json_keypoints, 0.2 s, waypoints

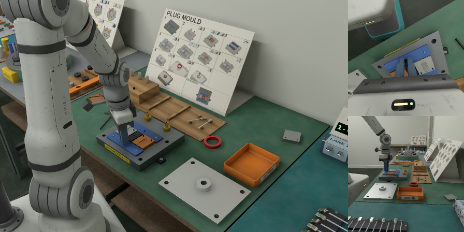R 301 214 50, 0 -1 -100, 15 99 0, 9. Camera -23 -626 729, 43 71 -56, 84 -54 -4
{"arm": {"points": [300.6, 215.0, 170.3, 298.7, 200.3, 50.3, 303.0, 228.5, 50.2]}}

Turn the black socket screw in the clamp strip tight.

{"arm": {"points": [300.9, 214.9, 171.0, 295.0, 206.1, 51.1, 306.7, 222.3, 51.0]}}
